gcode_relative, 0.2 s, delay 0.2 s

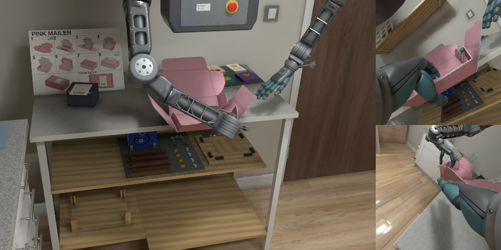R 29 -366 973, -1 -1 -100, -25 97 0, 30, tips 55 104 74, 27 143 97, 4 153 102, -18 144 97. L -92 -16 942, 59 2 -81, -81 -2 -59, 59, tips 15 -9 124, 21 -82 125, 4 -84 125, -13 -85 121. Base. Camera -1503 495 1732, 85 -25 -47, -26 -96 4

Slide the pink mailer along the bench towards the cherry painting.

T1 G91 G1 X0.0 Y0.0 Z0.0 A0.0 B0.0 C0.0 S30.1
T2 G91 G1 X0.0 Y0.0 Z0.0 A0.0 B0.0 C0.0 S44.9
T2 M100 (thumb) 0.0 -3.3 0.0
T2 M100 (index) 0.0 3.1 0.0
T2 M100 (middle) 0.0 3.1 0.0
T2 M100 (ring) 0.0 3.0 0.0
